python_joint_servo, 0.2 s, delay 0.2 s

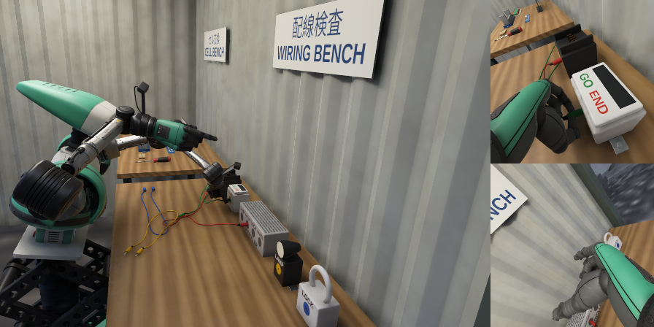R joints 14 111 51 141 68 -87 164, 445 -234 405, 92 34 -21, 33 -94 -8, 67, tips 15 -9 124, 16 102 125, 6 44 74, -10 40 67, -21 39 60. L joints 118 10 -115 78 -103 99 -18, 614 84 32, 37 0 -93, 0 -100 0, 1, tips 16 -35 106, 18 -55 109, 7 -46 62, -10 -43 56, -22 -42 51. Torso joints 177. Base. Camera 242 -1192 625, 32 90 -30, 95 -32 5
right.servo_j([0.238, 1.940, 0.889, 2.457, 1.191, -1.510, 2.870])
right.gripper.move(0.067)
right.move_thumb(0.015, -0.009, 0.124)
right.move_index(0.016, 0.102, 0.125)
right.move_middle(0.006, 0.044, 0.074)
right.move_ring(-0.010, 0.040, 0.067)
right.move_little(-0.021, 0.039, 0.060)
left.servo_j([2.057, 0.177, -2.001, 1.369, -1.794, 1.723, -0.318])
left.gripper.move(0.001)
left.move_thumb(0.016, -0.035, 0.106)
left.move_index(0.018, -0.055, 0.109)
left.move_middle(0.007, -0.046, 0.062)
left.move_ring(-0.010, -0.043, 0.056)
left.move_little(-0.022, -0.042, 0.051)
torso.move(0.177)
base.move(0.000, 0.000, 0.000)

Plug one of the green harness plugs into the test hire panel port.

right.servo_j([0.229, 1.981, 0.900, 2.455, 1.204, -1.506, 2.905])
right.gripper.move(0.039)
right.move_thumb(0.015, 0.011, 0.114)
right.move_index(0.016, 0.080, 0.110)
right.move_middle(0.006, 0.044, 0.075)
right.move_little(-0.021, 0.038, 0.060)
left.servo_j([2.065, 0.180, -1.996, 1.373, -1.791, 1.728, -0.322])
left.gripper.move(0.005)
left.move_thumb(0.016, -0.031, 0.107)
left.move_index(0.018, -0.059, 0.108)
left.move_middle(0.007, -0.046, 0.061)
left.move_ring(-0.010, -0.044, 0.055)
left.move_little(-0.022, -0.042, 0.050)
